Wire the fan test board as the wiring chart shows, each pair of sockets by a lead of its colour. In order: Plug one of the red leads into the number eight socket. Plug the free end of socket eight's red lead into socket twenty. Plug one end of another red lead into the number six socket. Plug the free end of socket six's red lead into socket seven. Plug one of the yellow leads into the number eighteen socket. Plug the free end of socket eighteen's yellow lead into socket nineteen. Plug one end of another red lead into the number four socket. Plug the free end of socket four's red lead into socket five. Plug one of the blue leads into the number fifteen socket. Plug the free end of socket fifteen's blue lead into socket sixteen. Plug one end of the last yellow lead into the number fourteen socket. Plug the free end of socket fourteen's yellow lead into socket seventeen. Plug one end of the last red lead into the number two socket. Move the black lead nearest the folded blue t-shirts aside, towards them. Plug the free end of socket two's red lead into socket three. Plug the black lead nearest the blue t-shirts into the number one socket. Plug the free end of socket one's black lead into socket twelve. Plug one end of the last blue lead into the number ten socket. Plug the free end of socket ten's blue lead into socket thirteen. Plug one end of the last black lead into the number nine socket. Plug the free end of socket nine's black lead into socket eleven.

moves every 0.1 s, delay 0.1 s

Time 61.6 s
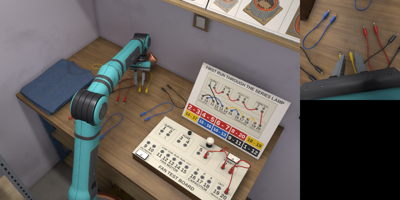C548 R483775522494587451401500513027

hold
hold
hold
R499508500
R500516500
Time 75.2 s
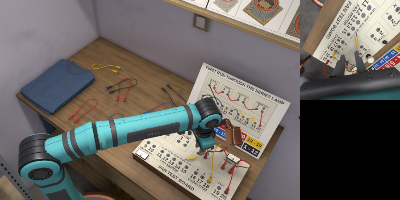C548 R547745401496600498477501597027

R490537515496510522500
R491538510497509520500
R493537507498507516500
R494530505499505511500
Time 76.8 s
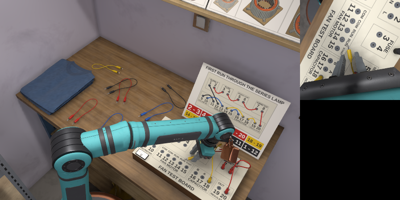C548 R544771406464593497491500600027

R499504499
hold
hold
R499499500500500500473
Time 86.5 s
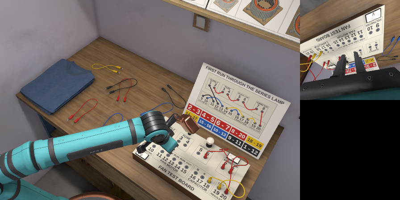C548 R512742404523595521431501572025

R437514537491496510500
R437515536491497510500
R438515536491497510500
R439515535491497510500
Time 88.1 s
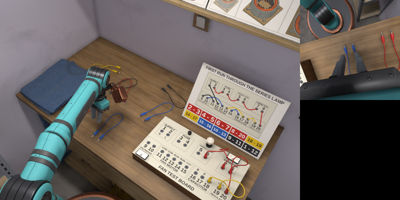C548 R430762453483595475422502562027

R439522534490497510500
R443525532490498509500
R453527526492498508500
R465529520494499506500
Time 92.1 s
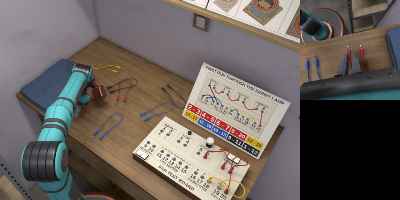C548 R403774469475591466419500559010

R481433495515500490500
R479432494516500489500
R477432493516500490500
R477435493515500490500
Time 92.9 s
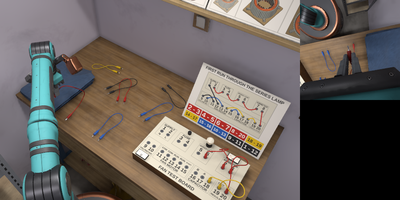C548 R390731466499600499419500559010

hold
hold
hold
hold
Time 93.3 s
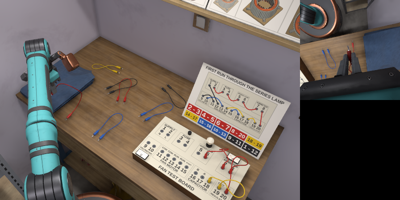C548 R389729466500600500419500559010

hold
R500479499501500499500
R501457500503500498500
R502438499504500497500
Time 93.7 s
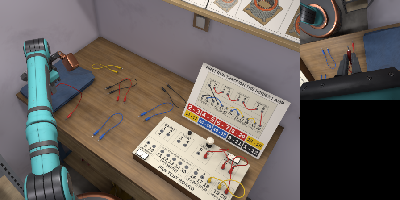C548 R389726466500600501419500559010

R505431497504500497500
R515432493504500497500
R526437487504500497500
R542453479505500497500
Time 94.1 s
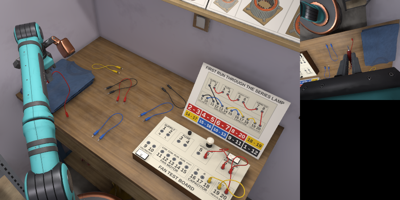C548 R392704466504600505419500559010

R555469473505500496500
R563485469505501496500
R566493468504501496500
R567498467504501496500
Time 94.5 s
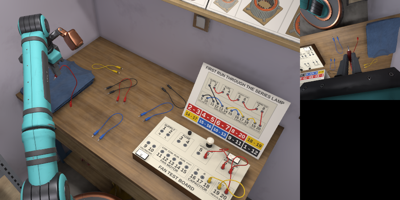C548 R409694457507599511419499559010

R567499467504500496500
R567499467505500495500
R565499468505500495500
R562499469505500495500
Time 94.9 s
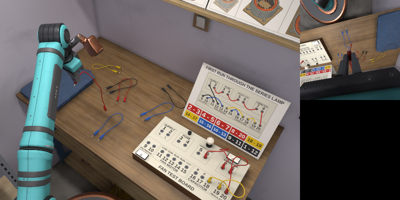C548 R431694447510598516419499559010

R559499471504500496500
R557500472504501496500
R555499474503501496500
R553500474503501496500
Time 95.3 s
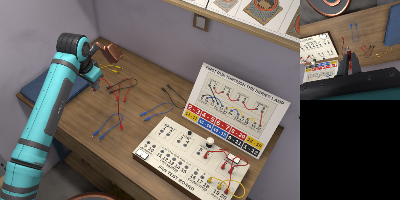C548 R450694437513597521419499559010

R553500475503500496500
R553500475503500496500
R553499474503500496500
R554499474503501496500
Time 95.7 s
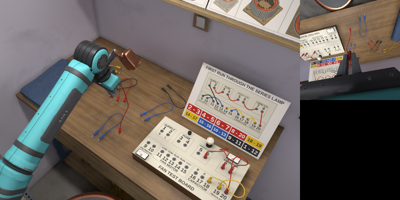C548 R467694429517596524419499559010

R554500474503501496500
R556504474504501496500
R558509474504500496500
R557522478505500495500
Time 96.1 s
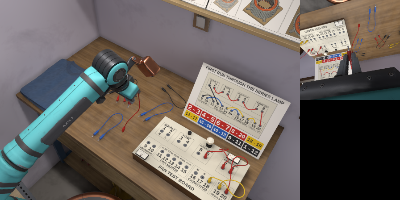C548 R485694420520594528420499559010

R552537483506500494500
R544551491508501493500
R537560498509501492500
R534564503510501492500
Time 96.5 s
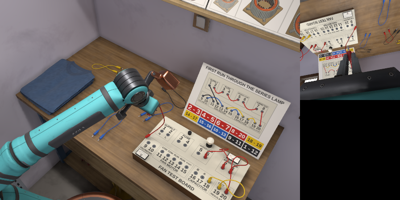C548 R501706415525590535420500559010

R535564507510501492500
R539562508511501492500
R542560509511500492500
R545559510511500492500
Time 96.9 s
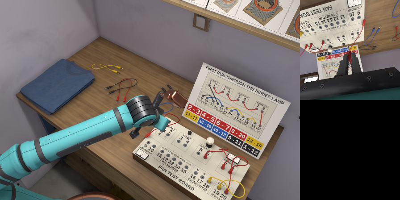C548 R513727417533583545420500560010

R547557510510501492500
R546556511510501492500
R543554510510501493500
R536550510509501494500
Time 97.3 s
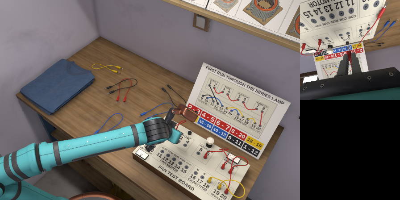C548 R528746421540574554420500560010

R529544509507501495500
R520537508
R512530507502500498500
R506521505
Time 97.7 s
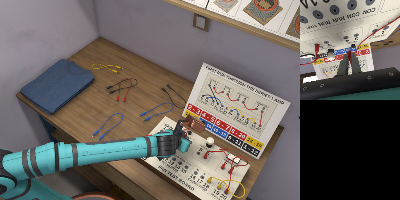C548 R538760424544568559420500560010

hold
hold
R499501499
hold
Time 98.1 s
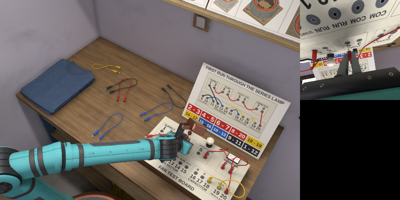C548 R539764426544567559420500560010

hold
R500499499
R500499499500500500505
R500500499
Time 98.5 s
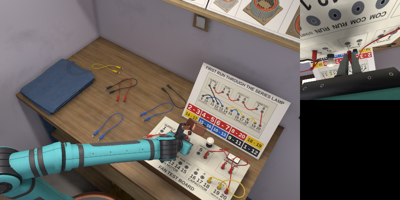C548 R539764425544567559420500560010

R500503500
R500505500
R500506500
R499505498
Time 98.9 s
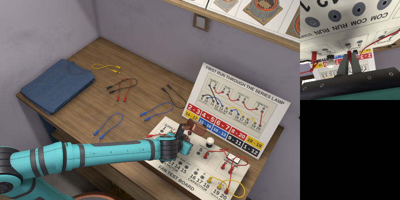C548 R539766426544567559420500560011

R498503496
R496501495
R496501494
R495501493
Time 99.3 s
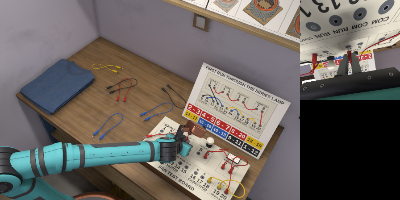C548 R538767425545567560420500560011

R496504495
R498506497
R499508498
R500509499
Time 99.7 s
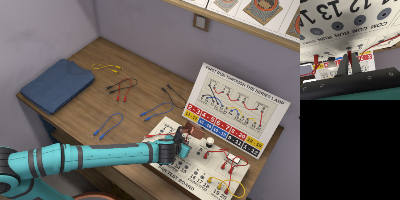C548 R538768424545567560420500560011

R500508500
R501509500
R501509500
hold
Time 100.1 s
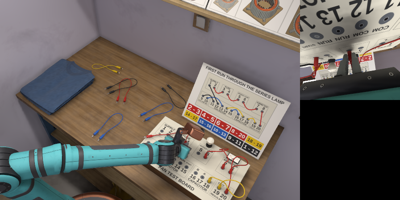C548 R538770424545567560420500560011

hold
hold
R500499499500500500500
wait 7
R500499499500500500510
hold
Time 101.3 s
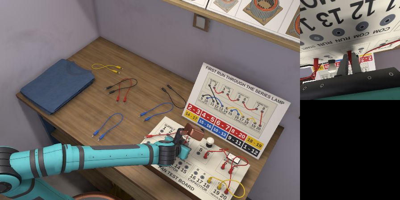C548 R538770424545566560420500560011

hold
hold
R498497498
R496488495
R493479491499502501500
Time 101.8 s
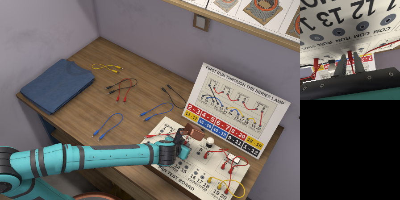C548 R538770424545566560420500560021

R492471490495507504500
R491469491492512507500
R492469493489516509500
R493469495489518510503
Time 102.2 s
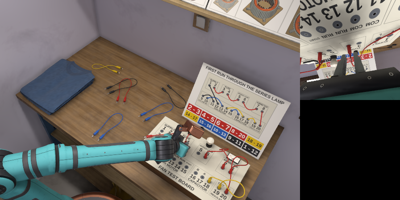C548 R535763421545571554424499565021

R493470496489519511500
R492471497489519512500
R488473499490519513500
R483477502490519514500
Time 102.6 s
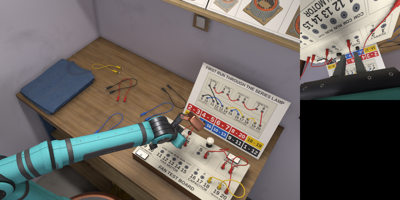C548 R532752420544583533441500581024

R477483505491519514500
R473489507492519514503
R470496508493518515500
R468501509494518516500
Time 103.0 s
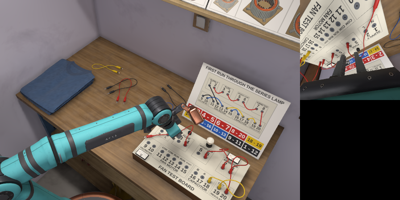C548 R525747422536592516460500592027

R468505510495518516500
R468507511496518516500
R468509511496518517500
R468510511497519518500
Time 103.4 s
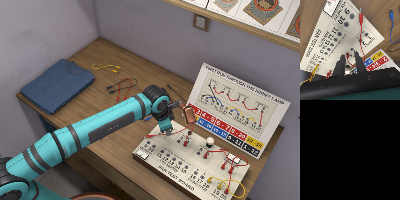C548 R516748426523597505477500597027

R468511511498519518500
R469512512499518517500
R469514511501518517500
R472518511501517517500
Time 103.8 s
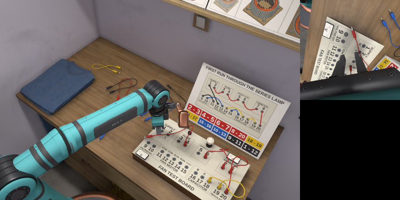C548 R505752430502600500501500600027

R476522509502515515500
R481524508502512512500
R487518505
R493509502
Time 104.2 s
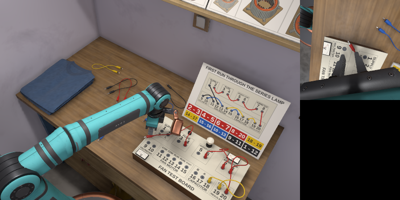C548 R497759433487599502518500598027

hold
hold
hold
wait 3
R499499500
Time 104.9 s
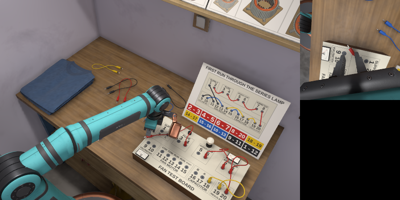C548 R496761434485599503520500598027

hold
hold
R499499499
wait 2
R501503501501495505500
R502507503501490511500
R504511504501485515500
R504512504501484516500
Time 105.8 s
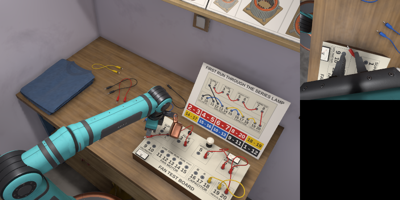C548 R497762435478598503513500599027

R502512502501483516500
R500513501500484516500
R499514499499484516500
R498514499498485515500
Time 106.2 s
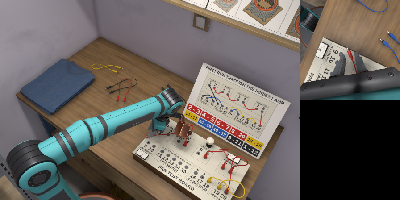C548 R498767436461592498494500600027

R498513498499489511500
R498512498
R498508498
hold
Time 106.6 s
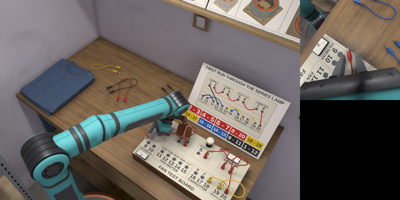C548 R497772435451587492483500598027

hold
R499500500500500501500
hold
R499500500500500501473
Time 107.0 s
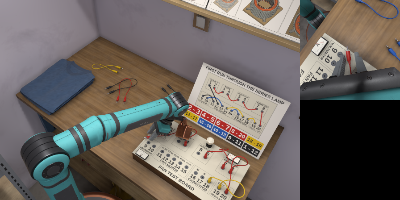C548 R497772435452587491483501598027

hold
hold
hold
R499495499
R499487499
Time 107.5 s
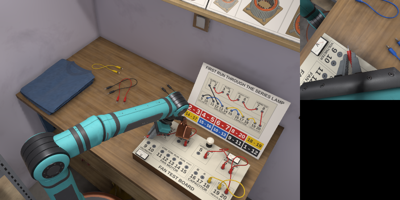C548 R497772435452587491483501599010

R499479499
R499472499
R498474499
R498482499
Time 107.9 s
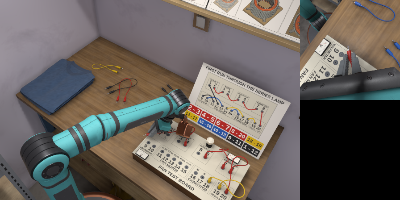C548 R498767435451587491483500598010

hold
hold
hold
R506489496502497493500
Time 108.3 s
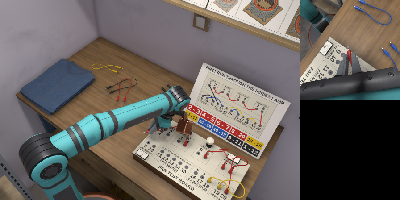C548 R497763436451587491483500598010

R514480492504495485500
R522474489505493479500
R527475487506492477500
R531480485506491477500
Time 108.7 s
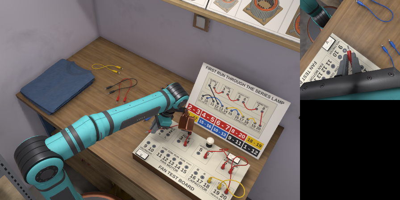C548 R502757433466594492477500597010

R534485484507491477500
R536490483508492477500
R538493482508492476500
R539496482509492476500
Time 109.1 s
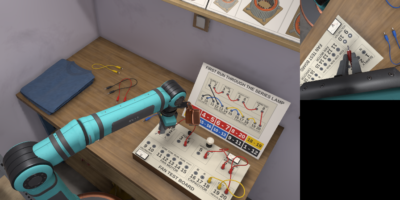C548 R513753428491600498467499595010

R538497482509491477500
R538498483510491477500
R538499483510492477500
R538500483511492477500
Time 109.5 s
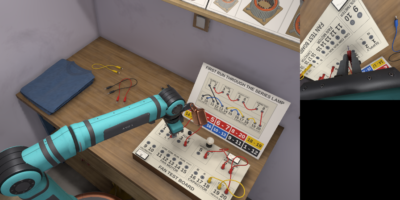C548 R525752423513599506459499591010

R537501483512492478500
R537501484512492478500
R537503485513492479500
R536506486513492479500
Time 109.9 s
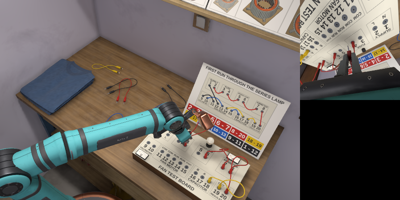C548 R538753417538590523449499586010

R535510488514492479500
R530516493514492480500
R524522496513493482500
R516525499509496487500
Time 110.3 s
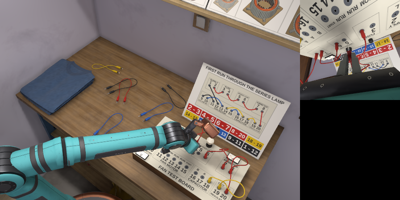C548 R549757415553574540441499580010

R510524500
R505517500
hold
hold
